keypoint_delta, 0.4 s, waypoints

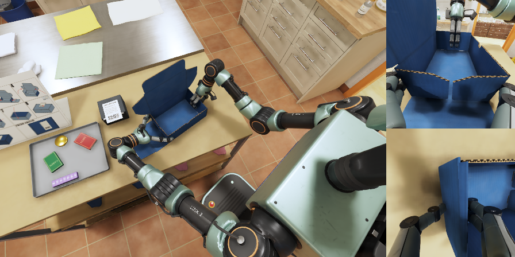R 37 866 531, -29 93 -22, -74 -37 -57, 18, tips 0 -16 143, 12 20 146, -12 20 146. L -143 853 395, 71 34 61, 65 1 -76, 126, tips 0 88 136, 12 -89 137, -12 -85 139. Base. Camera 1780, 2 91 41, 100 -2 0

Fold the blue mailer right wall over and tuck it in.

R509507507477490482503500502t500518491i500483494m500482494 L500501500501499501500500501t500483508i500501500m500529510 B500500500
